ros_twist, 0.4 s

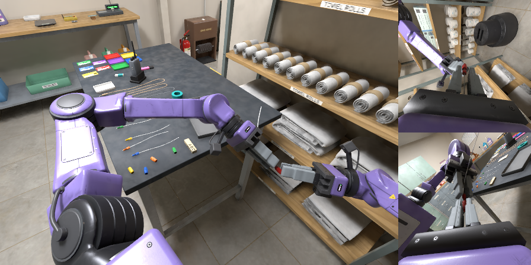R 481 140 138, -54 84 -2, 73 46 -51, 11. L 463 181 149, 21 -86 -47, 20 50 -84, 18. Camera 105 62 557, 49 55 -68, 75 -66 0

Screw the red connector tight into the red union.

right_twist: {linear: {x: 0.000, y: 0.000, z: 0.000}, angular: {x: 0.00, y: 0.00, z: 0.00}}
right_gripper: {position: 0.005}
left_twist: {linear: {x: 0.002, y: 0.005, z: 0.002}, angular: {x: -0.02, y: 0.09, z: 0.07}}
left_gripper: {position: 0.018}
